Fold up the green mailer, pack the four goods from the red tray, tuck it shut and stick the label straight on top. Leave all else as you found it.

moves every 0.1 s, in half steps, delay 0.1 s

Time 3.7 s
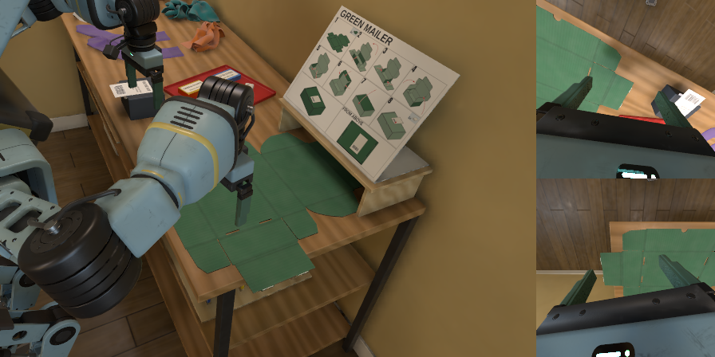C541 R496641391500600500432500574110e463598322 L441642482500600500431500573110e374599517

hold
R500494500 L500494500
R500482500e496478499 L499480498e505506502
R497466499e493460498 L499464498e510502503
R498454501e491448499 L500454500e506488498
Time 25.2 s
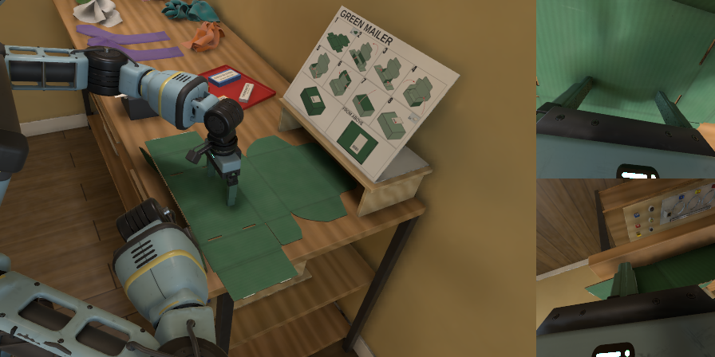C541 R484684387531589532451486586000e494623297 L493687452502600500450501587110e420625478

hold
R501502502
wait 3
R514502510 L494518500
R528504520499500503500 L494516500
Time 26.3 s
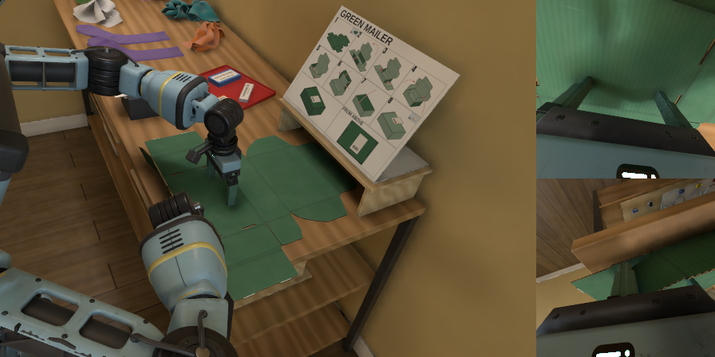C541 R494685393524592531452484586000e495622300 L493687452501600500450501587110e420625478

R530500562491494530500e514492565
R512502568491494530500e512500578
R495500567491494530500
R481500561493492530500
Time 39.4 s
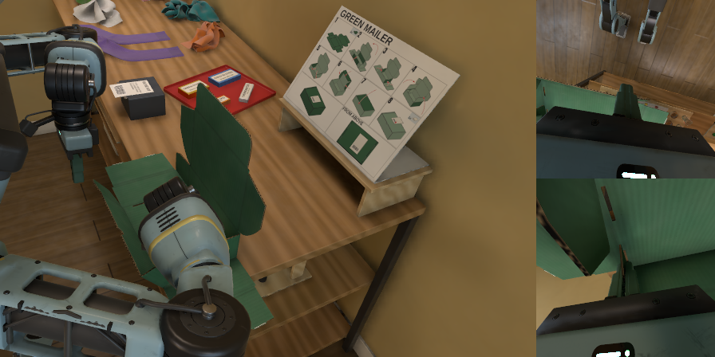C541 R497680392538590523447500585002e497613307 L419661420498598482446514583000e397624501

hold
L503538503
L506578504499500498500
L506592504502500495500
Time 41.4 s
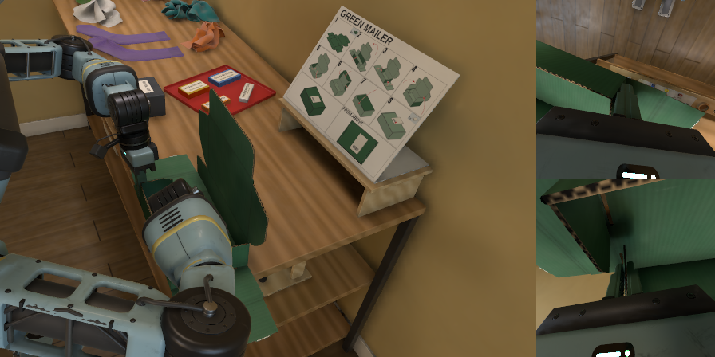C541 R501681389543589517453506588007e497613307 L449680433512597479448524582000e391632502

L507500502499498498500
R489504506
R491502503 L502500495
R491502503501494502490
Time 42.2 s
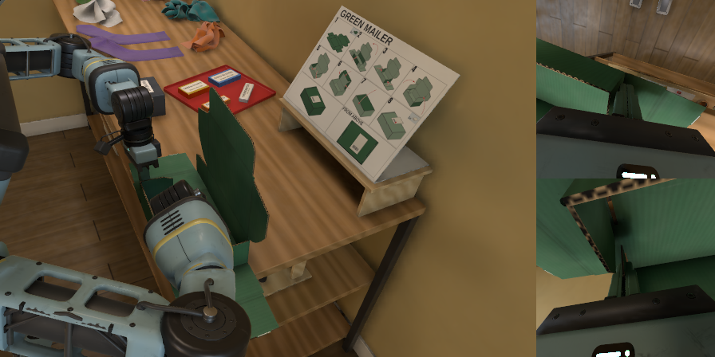C541 R501681390542589520453502588002e497613306 L450680438512597480449523583000e390631503

L523500524501512497500
L526498514501510497500
L528498503
L527498497
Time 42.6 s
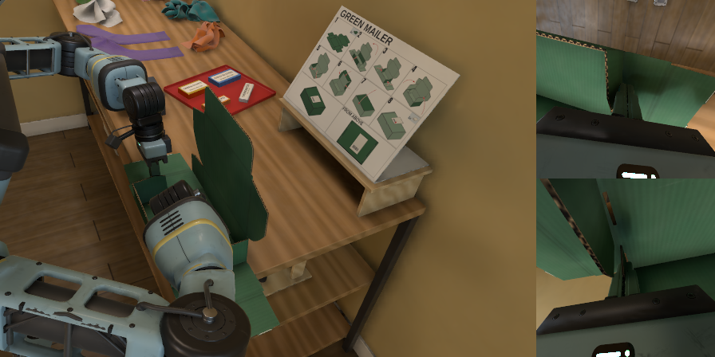C541 R501681390541589520453502588002e497614306 L456680442512597480456523587000e391630502

L520500497
L508500499502500499500
L502500499
hold
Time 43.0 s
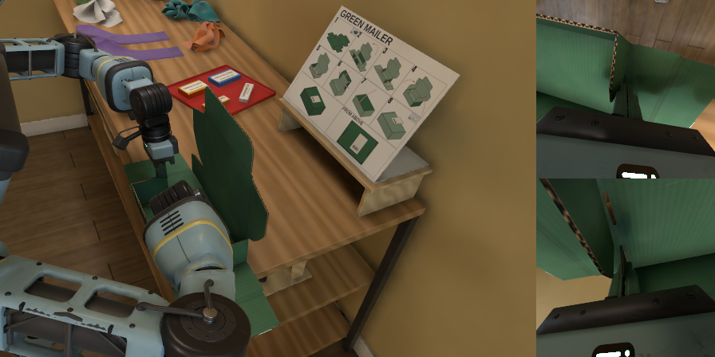C541 R501681390541589520453502588002e497614306 L459680442512597481456523587000e393630501

hold
hold
hold
L498500501
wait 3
L504510473496496499500
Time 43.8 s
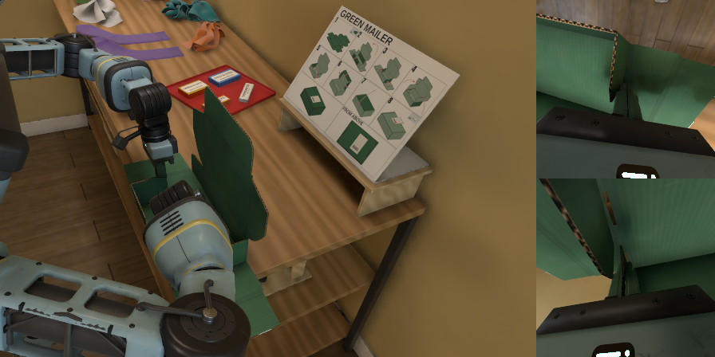C541 R501681390541589520453502588002e497614306 L459680442512597481456522587000e393630501

L506520449491494499500
L505522439491496499500
L503516440492498496500e521516480
R494510500499496503500 L494510445492500496500
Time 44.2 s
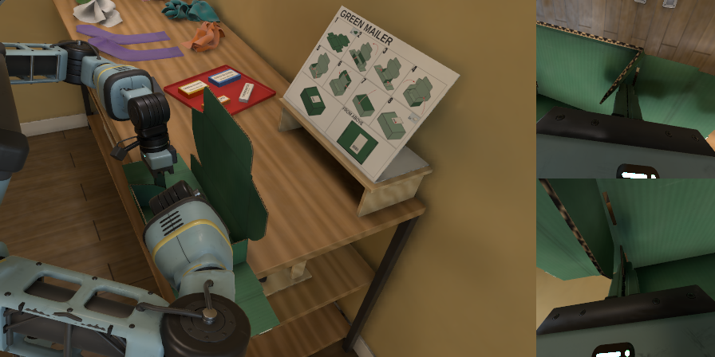C541 R501681390541589521452502588002e497614306 L460683433514596477454527584000e396633498

R491508503504494505500 L484504453495500498500
R489506504502494506500 L473500458497498499500
R488508502501494504500 L465500465497496499500
R484508503501494504500 L467502477497494499500
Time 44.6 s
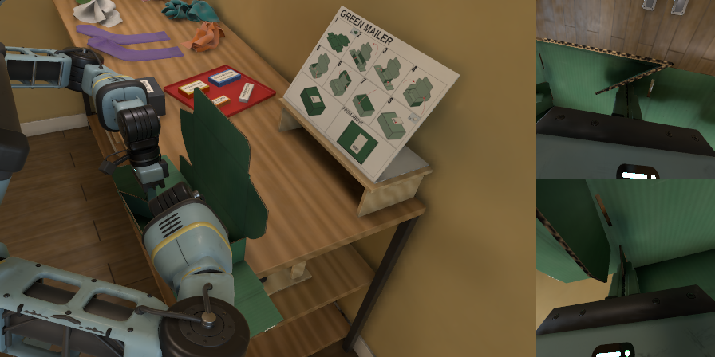C541 R500681390540589523450500587002e497614305 L456684422516595474454531583000e399636495

R482506502499494504500 L475502488500492500500
R482506502499492504500 L478500493500492500500
R484508501499492503500 L483500493500494500500
R491510499498496501500 L490500495
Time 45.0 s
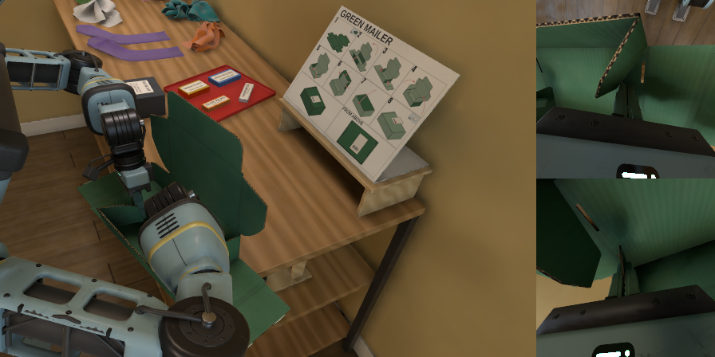C541 R497681391538589525446499584002e497614305 L450684418518595474449532580000e397638496

R495512498496498501500 L499500504
R497514499 L512500542503500503500
L521494581506500504500e474470528
L508484597506500504500e457462540
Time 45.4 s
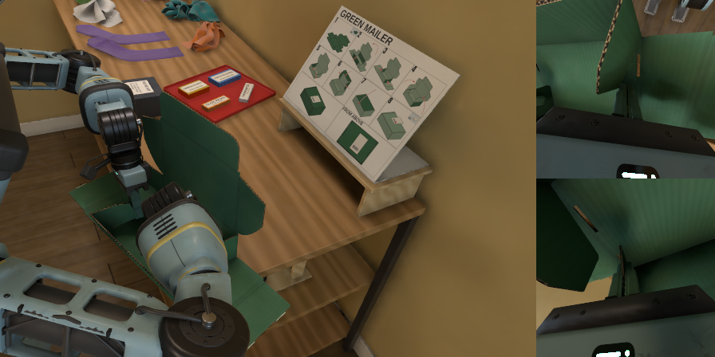C541 R496681391538589526444500583002e497614305 L450684421517595475448530580000e395637497

R497514497496500501500 L489476599e437466545
L493480597492500494500e414478546
L504488594478500486500
R497514499 L515496592471500484500
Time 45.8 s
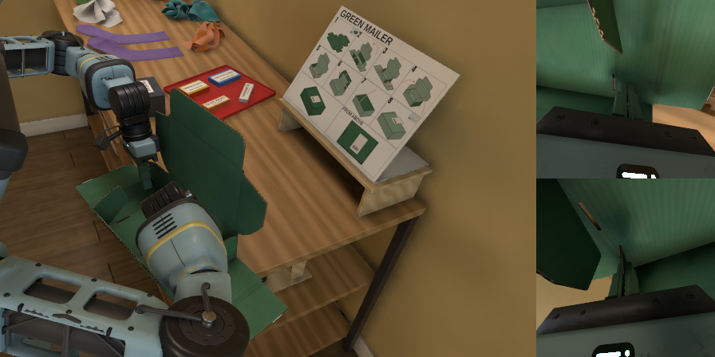C541 R496681391538589525445500583002e497614305 L450680443518595475448531580000e382630506

L522498590469500483500
L530500587468500481500
L539500582468502481500
L559500560476500485500
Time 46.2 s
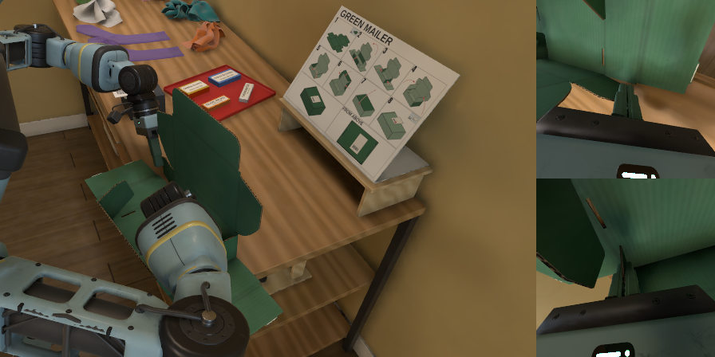C541 R496681391539589525445500584002e497614305 L454679463530584455454554571000e364631511

L574500532483500489500
L571500491491500492500
L555500462497500497500e552508486
L531500468e533500493
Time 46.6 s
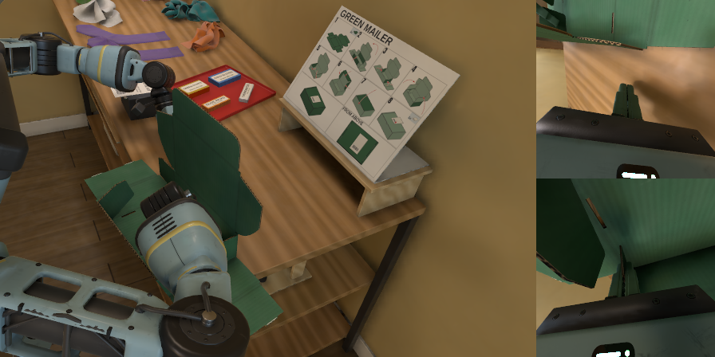C541 R496681391539589525445500584002e497614305 L467679471537574444460567562000e371636508

L511502488500500500500
L502500499
hold
L497500499500498500500
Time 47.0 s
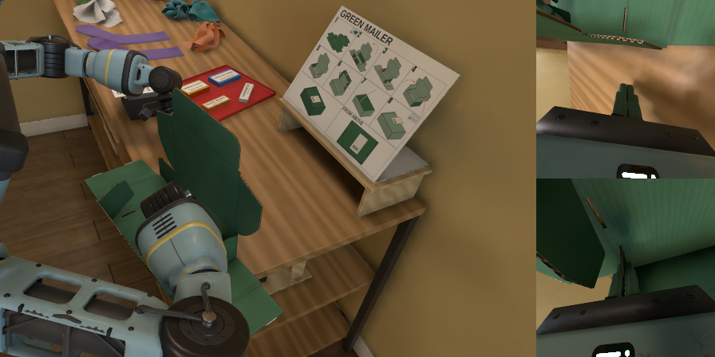C541 R496681391539589525445500583002e497614305 L471679466537574444460568562000e375636507

R497516499 L479502488500490500500
R497520499 L458502476500484500500
L446502472500482500500
L447502474500482500500
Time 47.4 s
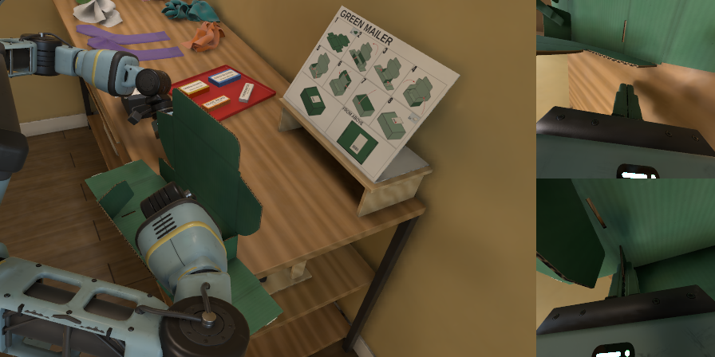C541 R496681391539589525445500583002e497614305 L465678463542574447455568558000e369635509

L453502474506484498500
L459504474511486494500
L467502471516484490500
L472502467519482487500
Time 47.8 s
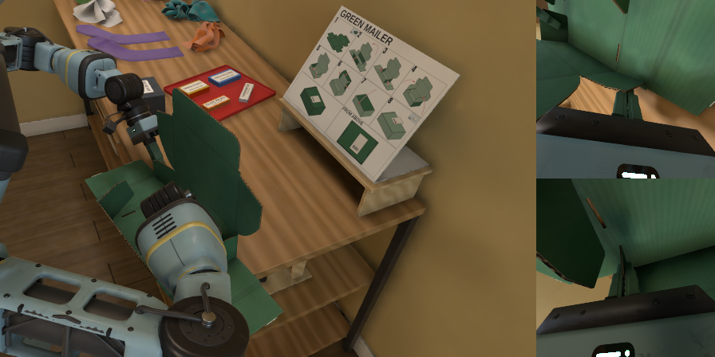C541 R496681391539589525445500583002e497614305 L455679457551575457450566557000e358634511

L479500463517482488500e494508496
L487498462518484490500e512518492
L493498462518488496500e530524490
L497500467518492502500
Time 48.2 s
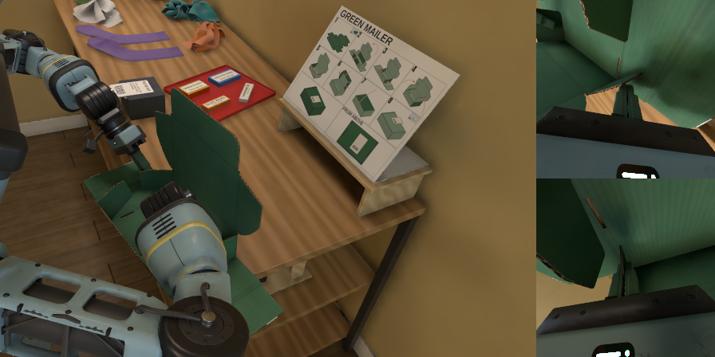C541 R496681391538589526444500583002e497614305 L450679447561576477447560560000e358637509

L502500480511496502500
hold
hold
hold
L506500479512494504500
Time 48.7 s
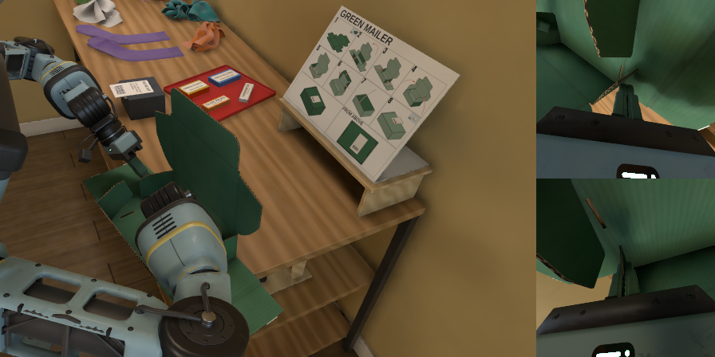C541 R496681391538589526444500583002e497614305 L450679445560578482446557562000e362639508

L510498456526490508500
L521498451533492510500
L529500454534494512500
L540502461534494512500e622502437
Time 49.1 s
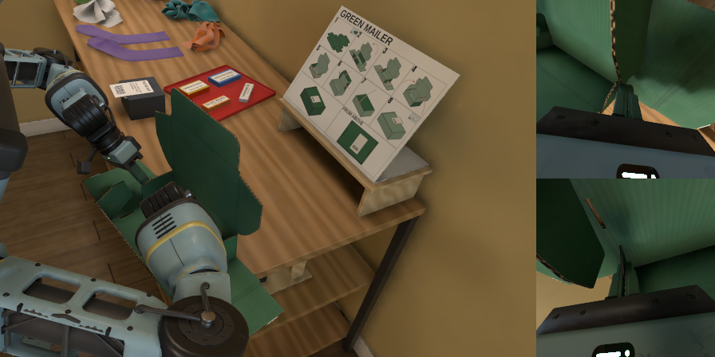C541 R496681391538589525445500583002e497614305 L452678438557582498440543567000e378644502

L546504467532494508500e608494438
L556504479523496505500
L560500490512500504500
L561498505
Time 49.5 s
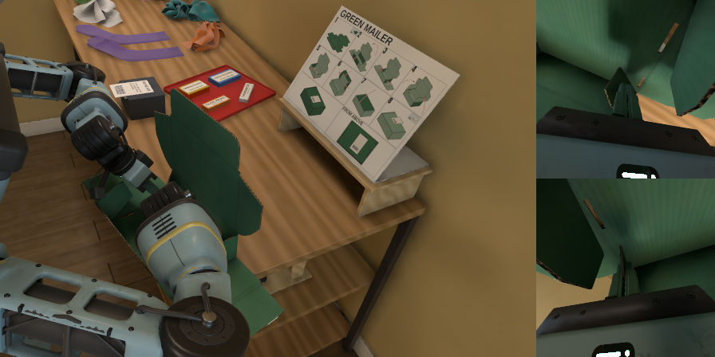C541 R496681391539589525445500584002e497614305 L461679431551584519434524572000e401643490

L558498514
L543500519500506500500
L531500521499514498500e491484518
L525502523499516498500
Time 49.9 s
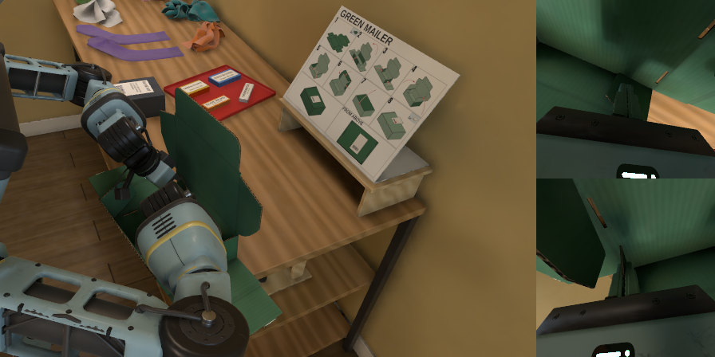C541 R496681391539589525446500584002e497614306 L472678433550585519436521574000e405641487

L524502521500516500500
L521502518500512500500
L515502514500508500500
L510502509502504499500
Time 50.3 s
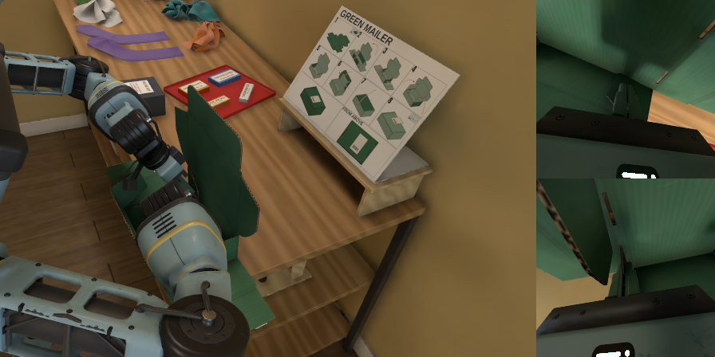C541 R496681391540589524446501584002e497614306 L477678437552585513445522580000e402639491

L498502507501502497500
L460502507497500499500
L424502511492500501500
L424502520482504498500e418502551
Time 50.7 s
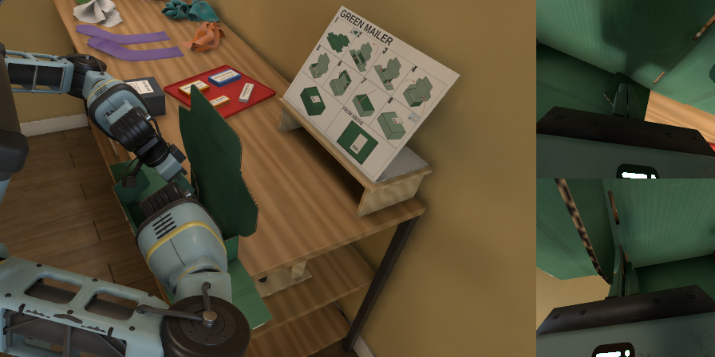C541 R496681391539588525446501584002e497614306 L474678438553584511447522582000e399639493

L443502530472506497500e402494554
L453496541469506502500e397484552
L456484545475506507500e411472543
R495518498 L468462536493506515500e465458527
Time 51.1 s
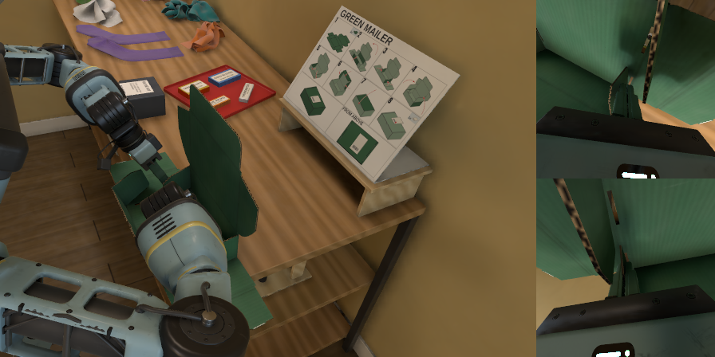C541 R496681391539588525445501584002e497614306 L460678445554584495450537578000e379638505

R495516498 L482444523510504524500e527450510
L498440507519504530500
L509446497521504531500
L521464488519502531500
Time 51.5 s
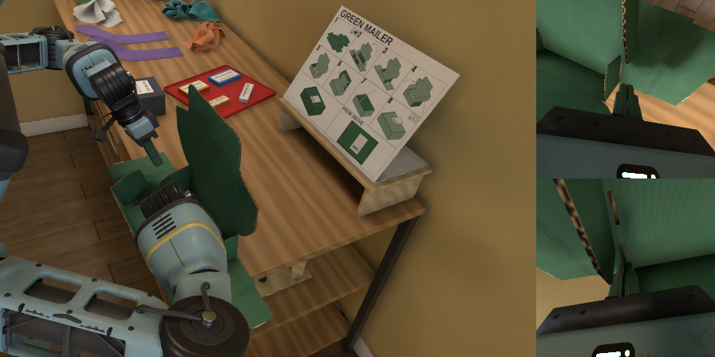C541 R496681391539589525445501583002e497615305 L455667450540591495447528580000e381628508

L527484480517502532500
L526506478512502530500
L523522481508502523500
L516534486504500511500
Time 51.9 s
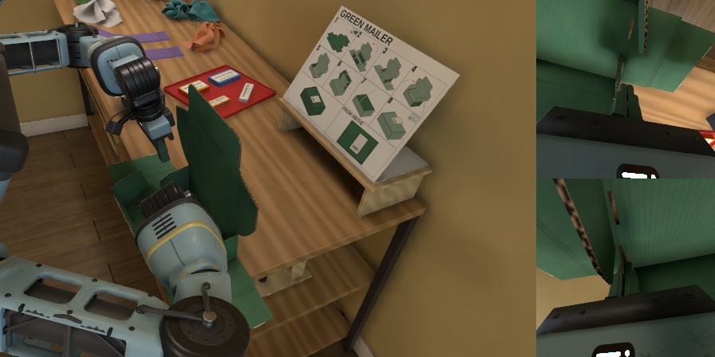C541 R496681391539589525445501583002e497614306 L460663446518598505445505583000e400622499

L508538493
L503524497
L500508500
hold
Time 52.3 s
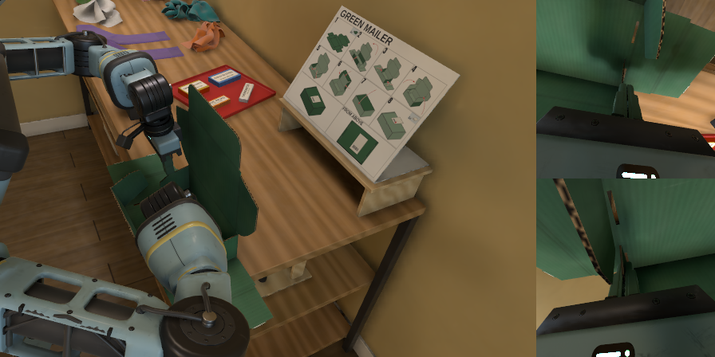C541 R496681391539589525445501583002e497614305 L462669444513599507445501584000e403625496

hold
R497516497497498503540 L502504499
R494512496497498503540 L502508499
R479490488501500502534e499488492
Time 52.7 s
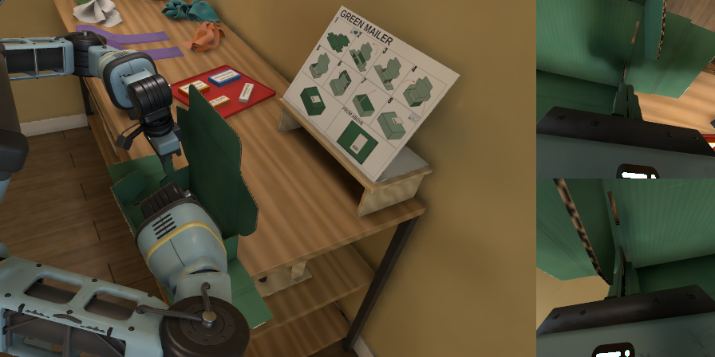C541 R496682391538589525445501583010e497615305 L462670444513599507445501584000e403625496

R461476478501502504500
R460496476
R470524481501500504500
R494528496501500502500
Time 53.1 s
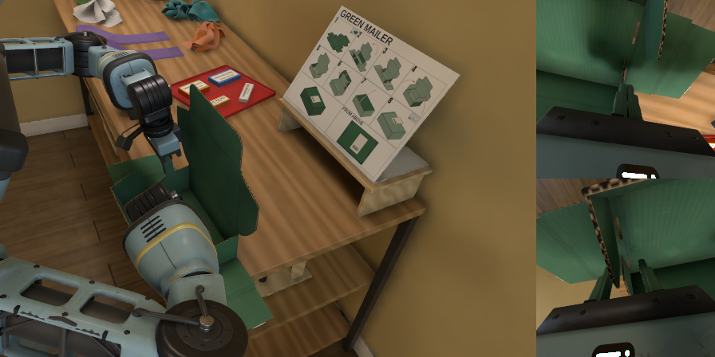C541 R489680387537590525445499584044e496614303 L462670444513599507445502584000e403625496

R517518511501500497500
R522512520
R517512518501500497500
R510508511
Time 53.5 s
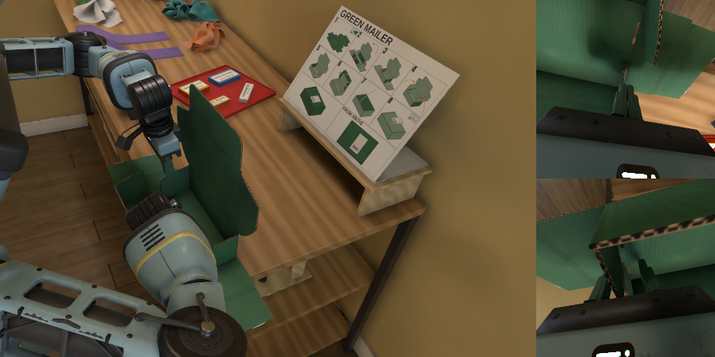C541 R490685388537589526445499584044e496616304 L462670444513599507445502584000e403625496

hold
hold
hold
R502504499501504497500
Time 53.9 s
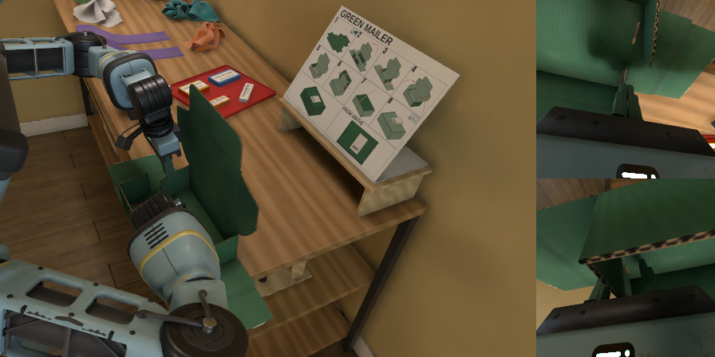C541 R492685389538589526445499584044e497617305 L462670444513599507445502584000e403625496

R504502499501506496460
R502502499499504496460
R501504502499502498460
hold
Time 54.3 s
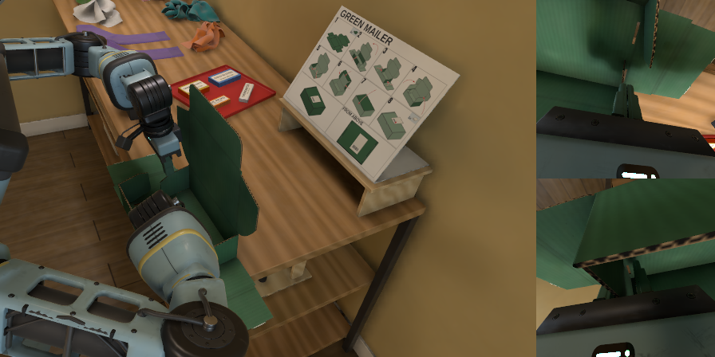C541 R492685389540588525447500585018e497617306 L462670444513599507445502584000e403625496

hold
hold
L499502504
L487478511496502495500
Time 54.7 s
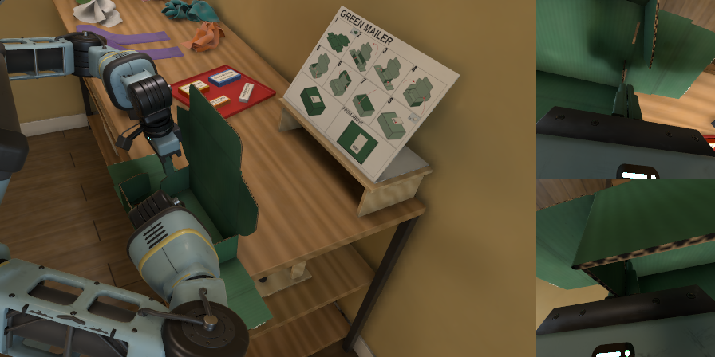C541 R492685389540588524448500585002e497617306 L462670444513599507445501584000e403625496

L469456519492504490500
L446466527489502491500e430484549
L429496528486500496500
L429526509484500501500
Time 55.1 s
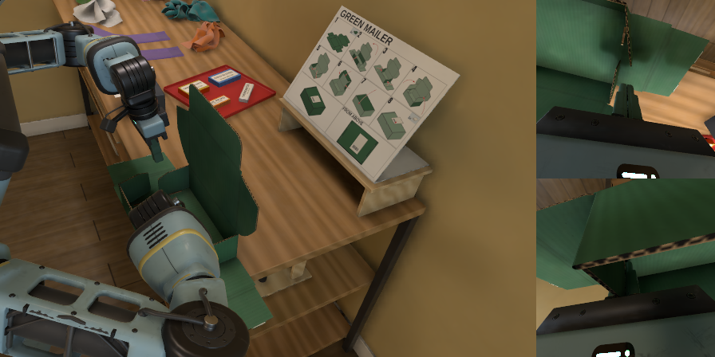C541 R492685389540588525448500585002e497617306 L453663448519598500447510584000e394623502

L440550487482502504500
L467562471483504506500
L494562464484504508500
L523548463486502507500
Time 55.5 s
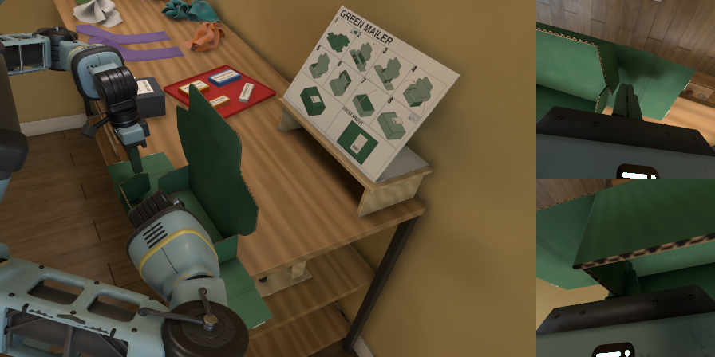C541 R492685389540588525448500585002e497617306 L443674445516598487448519583000e381629507

L542532462489502506500
L542526456492502501500
L531524449492500496500
L516520442492500494500e528520476
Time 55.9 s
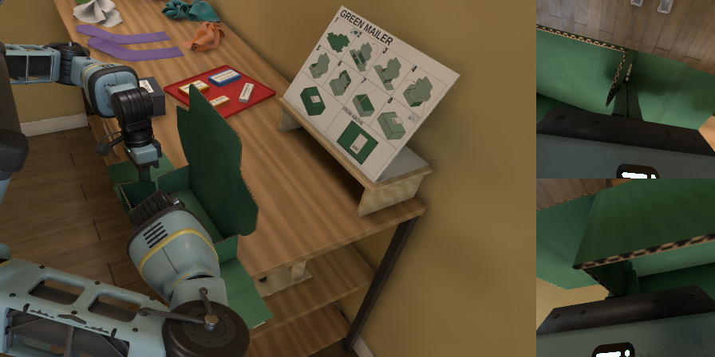C541 R492685389540588524448500585002e497617306 L451682436513597479448525582000e388636502

L505512439494500496500
L492506446494500496500
L481502456494500496500
L478500467
